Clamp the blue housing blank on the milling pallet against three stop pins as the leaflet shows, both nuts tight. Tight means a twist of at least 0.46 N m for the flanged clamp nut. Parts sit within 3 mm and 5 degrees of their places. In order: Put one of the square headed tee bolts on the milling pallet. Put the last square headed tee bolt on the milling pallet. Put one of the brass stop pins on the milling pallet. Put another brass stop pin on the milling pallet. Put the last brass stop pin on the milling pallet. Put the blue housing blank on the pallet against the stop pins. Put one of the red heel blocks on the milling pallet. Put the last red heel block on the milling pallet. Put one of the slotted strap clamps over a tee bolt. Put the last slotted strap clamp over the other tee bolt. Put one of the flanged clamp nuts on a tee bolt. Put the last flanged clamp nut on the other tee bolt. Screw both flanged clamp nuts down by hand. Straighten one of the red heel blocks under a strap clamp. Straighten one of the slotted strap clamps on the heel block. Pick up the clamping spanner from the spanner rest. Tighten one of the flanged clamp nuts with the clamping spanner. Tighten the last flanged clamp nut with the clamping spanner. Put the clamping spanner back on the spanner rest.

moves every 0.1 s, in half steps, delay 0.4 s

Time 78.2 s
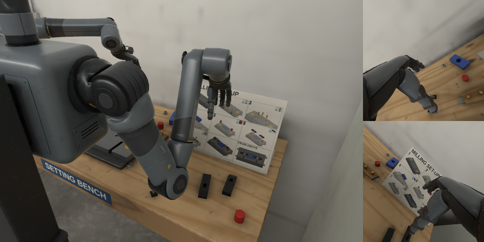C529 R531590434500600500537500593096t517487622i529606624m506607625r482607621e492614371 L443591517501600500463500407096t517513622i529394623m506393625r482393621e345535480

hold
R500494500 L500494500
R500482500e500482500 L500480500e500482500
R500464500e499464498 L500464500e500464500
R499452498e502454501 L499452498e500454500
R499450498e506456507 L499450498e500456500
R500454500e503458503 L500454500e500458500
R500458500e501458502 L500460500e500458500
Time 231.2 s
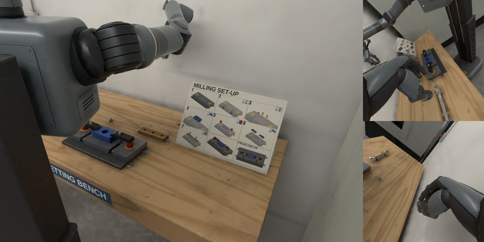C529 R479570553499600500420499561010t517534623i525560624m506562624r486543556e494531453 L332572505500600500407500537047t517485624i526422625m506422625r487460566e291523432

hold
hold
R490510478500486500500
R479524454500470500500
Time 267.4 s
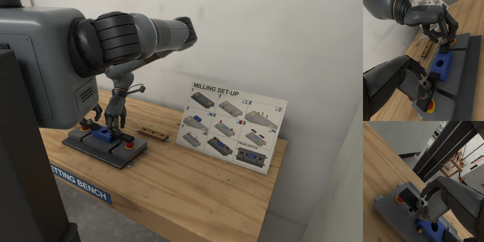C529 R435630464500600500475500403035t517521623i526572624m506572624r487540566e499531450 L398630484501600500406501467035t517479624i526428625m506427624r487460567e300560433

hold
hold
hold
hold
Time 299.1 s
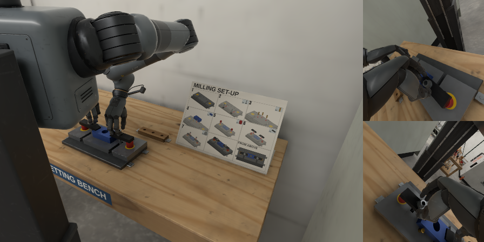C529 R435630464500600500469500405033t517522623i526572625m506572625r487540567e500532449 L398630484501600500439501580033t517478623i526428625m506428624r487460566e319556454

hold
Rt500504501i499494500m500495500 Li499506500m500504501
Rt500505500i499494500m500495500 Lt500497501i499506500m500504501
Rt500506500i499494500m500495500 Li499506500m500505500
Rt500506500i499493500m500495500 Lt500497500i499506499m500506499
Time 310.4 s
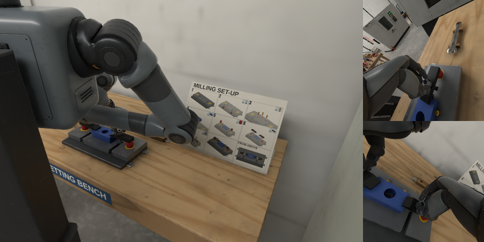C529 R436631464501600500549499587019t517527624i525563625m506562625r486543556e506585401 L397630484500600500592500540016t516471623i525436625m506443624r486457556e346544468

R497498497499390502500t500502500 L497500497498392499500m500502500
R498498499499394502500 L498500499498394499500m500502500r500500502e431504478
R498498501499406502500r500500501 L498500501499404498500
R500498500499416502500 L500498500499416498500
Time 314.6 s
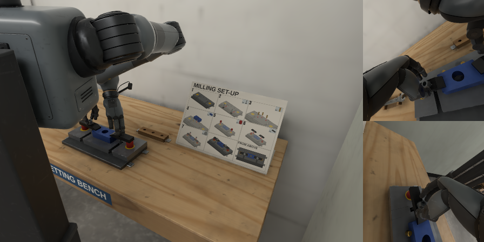C529 R435630464500600501531501405026t517525624i525568625m506567625r487540567e490535454 L398630485501600500470501405026t517475623i525433625m506432625r487460567e308578421

Rt500504500i499494500m500499499 Lt500496500i499506500m500505500
Rt500500499i499494500 Lt500501500i500503500m500505500
Ri499494500 Lt500499500i500503499m500501500
Rt500505499i500497499m500496499 Lt501489497i499507497m500504498r500500499
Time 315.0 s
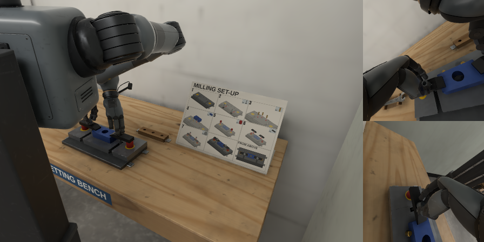C529 R435630464500600501531501405016t517529624i525562625m506562626r487540567e490535454 L398630485501600500470501405017t517472624i525439625m506438625r487460567e308578421

Rt501515496i500495497m500492497r500500498 L499500498t502479494i499510496m500507496r500500497
Rt502521494i499493496m500490496r500500497 Lt502475492i499512496m500509495
R500500500500510500500m500490496 L500498500500510500500i499511496m500510495r500500497
R499500498500528500500m500489496r500500497 L500500500500526500500i499512496m500511495r500500497
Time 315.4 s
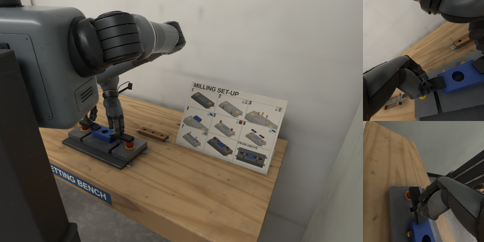C529 R435630464500600501531501405014t517529623i524557625m506563625r487540567e490535454 L398630485501600500470501405014t517472624i524442625m506440625r487460566e308578421

R499500498500548500500m500489495r500500497e528500488 L500500500500548500500t502477492m500512495r500500497
R499500498500568500500 L500500500500568500500t502476491i499512495m500513494r500500497
R500500500500580500500r500500497e549496476 L500500500500580500500r500500497
R500500500500586500500 L500500500500584500500
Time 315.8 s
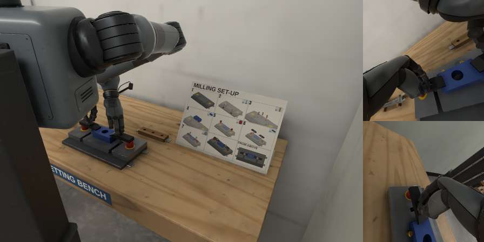C529 R436630464500600501522501402010t517533623i524556624m506562625r487540563e492535453 L398630485501600500461501408010t517469623i524443625m506440624r487460563e306576422

R500500500501584502500 L498500501500582500500r500499498
R501500502501580502500t502519494i499492498m500488495r500501498e554486464 L499500502500580500500
R501500502501576502500t502523492i499490497m500486494r500501498 L499500502500576500500
R501500502500576500500t503523491i499489496m500485493r500501498 L497500505500576500500r500499499
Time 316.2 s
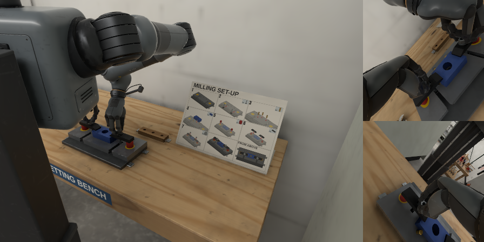C529 R436631464501600500465501406010t517533623i524556624m506562625r487540560e502534448 L398630484501600500418501443009t517468623i524445624m506440624r487460559e300561432

R501500504500578500500t502523491r500501498 L499502504498576501500
R501502504502580499500r500501499e536468467 L501500504498578501500
R500502506504578499500 L501500504500578500500
R500500506502564501500 L503500503499568498500
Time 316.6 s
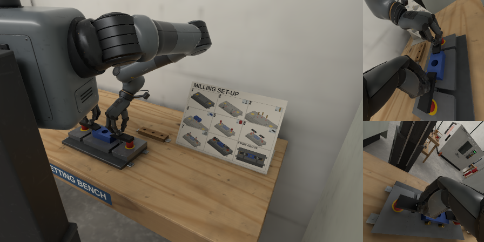C529 R435630463501600500419501442009t517534623i524556624m506562625r487541558e513532440 L398631483500600500400500498009t518468623i524444624m506441624r487459558e303544446

R500500506501550502500 L503500503498554501500
R499500504501544502500e530528460 L505500503498546501500e522508512
R499500504502544501500 L505500503500546500500
R501500504504552499500 L505500503501554502500
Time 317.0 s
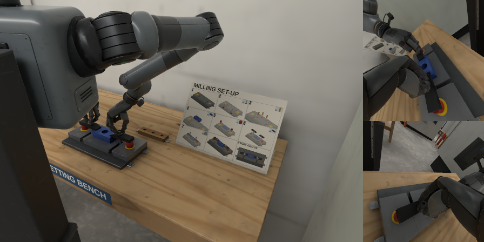C529 R435631463501600500400501494009t517534623i524556624m506562625r486542557e519525435 L397631483501600500413501550009t518468623i524444624m506441624r487458557e312545454

R501500504502564499500 L505500503501564502500
R502502506502572499500t501520493i499492497m500487495 L504500501500572500500t499476491r500499499
R504502505502580499500r500501500 L504500501500580500500e564500530
R505500505502586501500t501521492m500487494 L506500500501584502500
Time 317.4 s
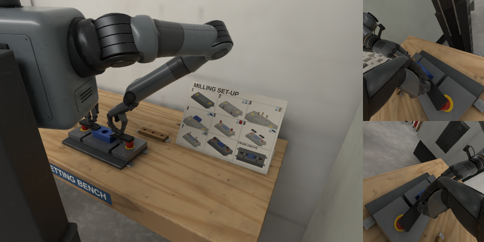C529 R435631463501600500404501529009t517534623i524556624m506562625r486542557e526536423 L397631483501600500437501578009t519468623i524444624m506441624r487458557e319547458

R505502505502586501500t501523491i499490496m500485493 L508500500501586502500
R505502505502586499500e464584462 L508500500501586502500
R507502502501586498500 L508500500501586502500
R507502502501586498500 L507502502501586502500e547490514
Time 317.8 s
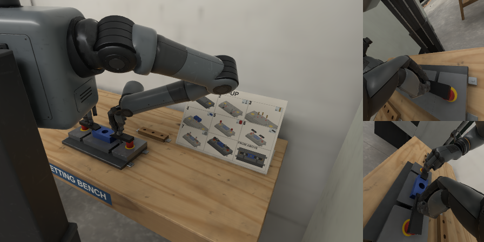C529 R435631463500600500437501578009t517534623i524557624m506562625r486543557e528556406 L396631484501600500489500599009t518468623i524444624m506441624r486457556e331548464

R507502502501584498500e434578494 L506500500500586500500
R509502502501586498500 L506500498500586500500
R509502502499586498500 L508502498501584502500
R506502500499574498500e421552501 L506500498501574502500
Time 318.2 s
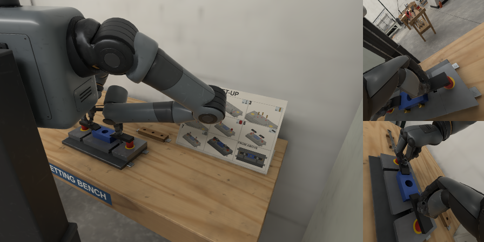C529 R435631464500600500497500600009t517534623i524557624m506562625r486543557e518575399 L396631484501600500550500586009t518468623i524444624m506441624r486457556e342547467

R506500498499554498500 L505500496501558502500t499477491i499510497
R506500498499534498500 L505500496501536502500
hold
L505500495500504500500
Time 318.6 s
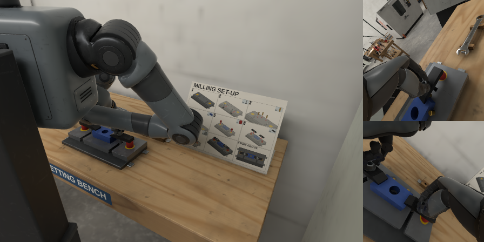C529 R435631464499600501555500583009t518533623i524556624m506561625r486543557e501589398 L397631485501600499590500543009t518468623i524444624m506441624r486457556e346544468

R504500499499498498500
Rt499523491i499491496m500487493 Lt499478492
Rt499511496i500496498m500494497 Lt499489496i500505498m500506497
Rt501500500i500501500m500500501 L505502495500500500500t500501500i500499500m500501500
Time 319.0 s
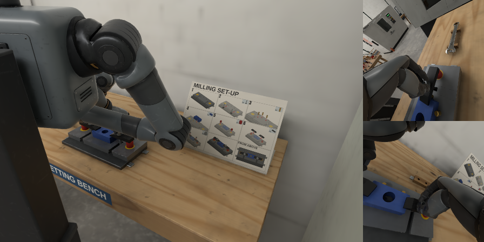C529 R435631464500600501568500573009t518533623i524556624m506561625r486543557e495592397 L397631485500600499596500528009t517468623i524444625m506440624r486457556e347543469

R504500499499496498500t500499500m500501500 L505502495500498500500m500499500
R503500497499494498500t500499500i500502500m500502500 Lt500501500i500498500m500498500
R501502498500482500500t499500499i500502500m500503499 L503500495500490500500t500501500i500498500m500498500
R499502498498462501500t499499499i500503500m500504500 L503500497500474500500t500503500i500497500m500497500
R498502499498434499500t499493499i501512500m500508500r500498504e573454508 L503500497500454500500t499509500i501487500m500492500r500502504
